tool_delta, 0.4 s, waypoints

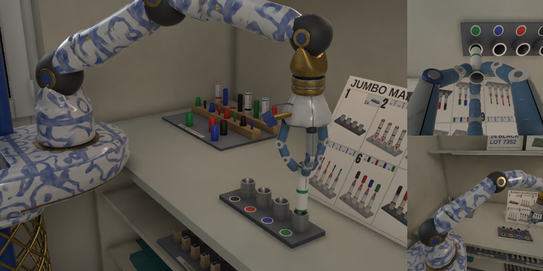R 190 373 852, 2 100 3, -4 -2 100, 17, tips 0 -14 146, 16 9 146, -16 9 146. Base. Camera 522, 0 34 94, 100 1 0

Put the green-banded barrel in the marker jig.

R500499528498499500485t500509496i488493494m512493494 B500500500
